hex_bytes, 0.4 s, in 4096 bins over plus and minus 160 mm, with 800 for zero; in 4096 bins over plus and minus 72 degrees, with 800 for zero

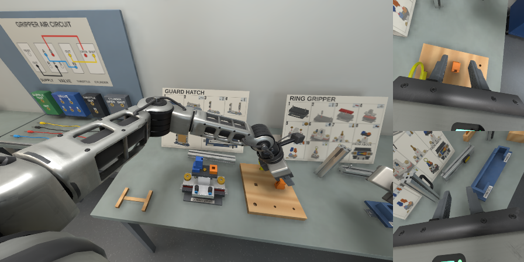R 534 334 191, 68 58 46, 56 0 -83, 32. L 310 399 264, 64 76 -7, -11 0 -99, 44. Base. Head 22 38. Camera 493, 0 61 79, 100 0 0

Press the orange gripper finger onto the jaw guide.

800800800800800800B557247F79048008008009A0800800800800800
